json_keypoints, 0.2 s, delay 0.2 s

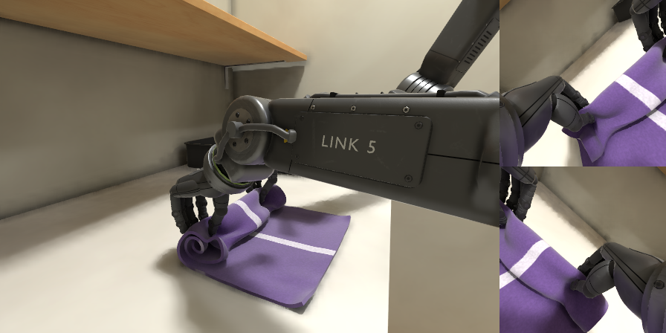R 495 22 44, 19 12 -97, 97 11 20, 7, tips 15 21 104, 18 41 105, 3 40 106, -11 40 103, -23 40 92. L 502 176 43, 20 -12 -97, -96 16 -22, 7, tips 14 -22 104, 18 -42 106, 3 -40 106, -11 -40 102, -23 -40 92. Base. Camera 260 481 220, 45 -86 -22, -89 -46 -1
{"right": {"points": [472.4, 7.8, 161.2, 482.3, 20.1, 41.4, 508.4, 23.1, 46.9], "thumb": [14.5, 21.4, 104.3], "index": [18.2, 41.3, 105.3], "middle": [2.8, 40.4, 106.4], "ring": [-10.8, 39.7, 102.9], "little": [-23.2, 40.0, 91.9]}, "left": {"points": [478.6, 191.0, 159.5, 489.6, 178.4, 39.9, 515.2, 174.3, 45.6], "thumb": [13.7, -22.1, 104.1], "index": [18.2, -42.2, 105.6], "middle": [3.4, -40.3, 106.1], "ring": [-11.4, -40.0, 102.5], "little": [-23.4, -39.7, 92.0]}, "base": [0.0, 0.0, 0.000]}

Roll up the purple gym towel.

{"right": {"points": [424.4, 3.6, 166.4, 474.6, 20.6, 58.3, 491.9, 22.0, 68.4], "thumb": [19.2, 64.8, 80.3], "index": [13.8, 16.4, 90.1], "middle": [4.8, 26.6, 97.9], "ring": [-10.3, 38.5, 102.1], "little": [-22.7, 40.7, 91.8]}, "left": {"points": [430.6, 196.6, 164.5, 480.9, 178.0, 56.7, 498.0, 175.8, 66.9], "thumb": [18.6, -64.7, 81.2], "index": [14.0, -16.4, 90.0], "middle": [4.5, -27.1, 97.7], "ring": [-10.9, -39.3, 101.7]}}
